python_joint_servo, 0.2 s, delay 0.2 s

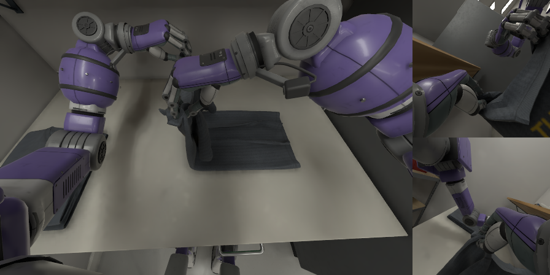R joints 98 32 -61 120 104 -57 -22, 351 88 1060, -8 38 -92, -19 90 39, 2, tips 14 41 123, 20 59 126, 4 58 126, -13 51 121. L joints 67 28 -3 87 104 -81 -67, 562 134 1059, 32 -66 -68, 3 72 -69, 0, tips 17 -45 121, 21 -60 125, 4 -58 124, -12 -55 121. Torso joints 409. Base. Head 9 57. Camera 163 10 1275, 53 8 -84, 15 -99 0
right.servo_j([1.702, 0.557, -1.067, 2.090, 1.807, -0.995, -0.382])
right.gripper.move(0.002)
right.move_thumb(0.014, 0.041, 0.123)
right.move_index(0.020, 0.059, 0.126)
right.move_middle(0.004, 0.058, 0.126)
right.move_ring(-0.013, 0.051, 0.121)
left.servo_j([1.178, 0.488, -0.061, 1.524, 1.818, -1.422, -1.164])
left.gripper.move(0.000)
left.move_thumb(0.017, -0.045, 0.121)
left.move_index(0.021, -0.060, 0.125)
left.move_middle(0.004, -0.058, 0.124)
left.move_ring(-0.012, -0.055, 0.121)
torso.move(0.409)
base.move(0.000, 0.000, 0.000)
head.move(0.150, 1.000)

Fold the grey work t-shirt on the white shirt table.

right.gripper.move(0.000)
right.move_thumb(0.019, 0.067, 0.111)
right.move_index(0.020, 0.039, 0.118)
right.move_middle(0.005, 0.048, 0.121)
right.move_ring(-0.012, 0.051, 0.121)
left.move_thumb(0.019, -0.066, 0.110)
left.move_index(0.020, -0.043, 0.118)
left.move_middle(0.005, -0.051, 0.121)
